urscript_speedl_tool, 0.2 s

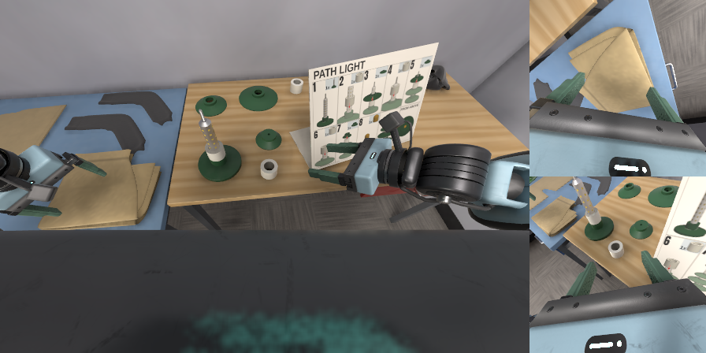R 139 341 240, -67 55 50, 60 0 80, 80. L -438 374 175, -7 98 20, -60 12 -79, 110. Base. Head 0 60. Camera 1317, 0 87 50, 100 0 0

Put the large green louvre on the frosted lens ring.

speedl(in_tool([0.000, 0.000, 0.000, 0.00, 0.00, 0.00]), a=5) # right
rq_move(70) # right
speedl(in_tool([-0.041, -0.065, -0.038, 0.19, -0.18, -1.02]), a=5) # left
rq_move(0) # left
set_base([0.000, 0.000, 0.00])
set_head([0.00, 0.00])
